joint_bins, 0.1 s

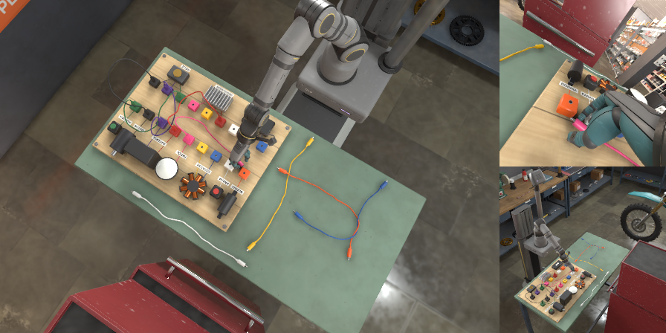R joints 41 32 27 108 -16 6 15, 551 -101 13, 6 20 -98, 95 -30 0, 14, tips 13 20 105, 13 57 106, 6 37 62. Torso joints 532. Base. Camera 787 75 1159, -20 -12 -97, -53 85 0

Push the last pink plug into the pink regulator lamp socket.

127 128 127 128 128 128 128 0 128 129 128 128 125 128 128 128 128 128 128 128 128
